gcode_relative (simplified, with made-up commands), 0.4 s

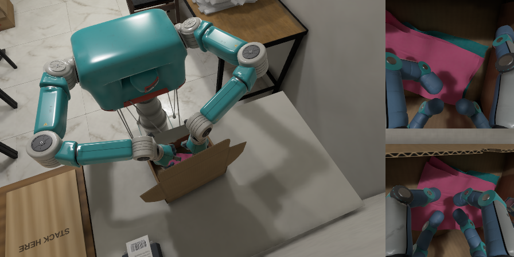R 451 10 68, -4 41 -91, 63 72 30, 25, tips 0 -24 121, 15 0 119, 0 15 119, -20 0 120. L 465 107 70, 0 -7 -100, -77 64 -4, 80, tips 0 74 123, 19 0 91, 0 -19 91, -20 0 91. Base. Camera 811 -25 944, -46 16 -88, 39 92 -3

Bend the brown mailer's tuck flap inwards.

T1 G91 G1 X-0.4 Y0.2 Z1.0 A0.0 B0.0 C0.0 S40.3
T1 M100 (thumb) 0.0 2.9 -0.2
T1 M100 (ring) 2.9 0.0 0.3
T2 G91 G1 X0.0 Y0.0 Z0.0 A0.0 B0.0 C0.0 S79.9
